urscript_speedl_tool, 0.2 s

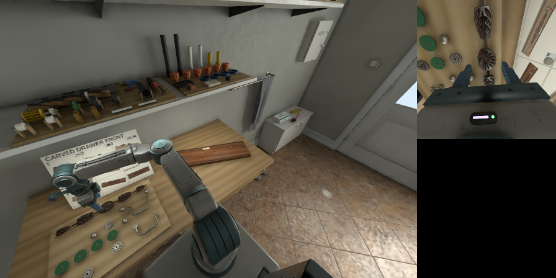R -533 674 298, 1 100 0, -60 1 80, 66. Base. Camera 762, 0 67 75, 100 0 0

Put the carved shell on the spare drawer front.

speedl(in_tool([-0.003, 0.001, 0.018, 0.00, 0.00, 0.00]), a=5)
rq_move(102)
set_base([0.000, 0.000, 0.00])
